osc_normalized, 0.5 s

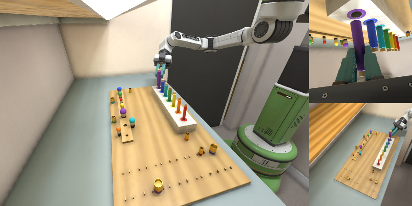R 801 -156 1045, 42 72 -55, -87 50 -1, 18. Camera 1030 531 1293, -24 -83 -51, -96 28 1

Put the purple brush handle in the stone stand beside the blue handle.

[-0.029, -0.021, -0.024, 0.073, -0.027, -0.003, 0.99]
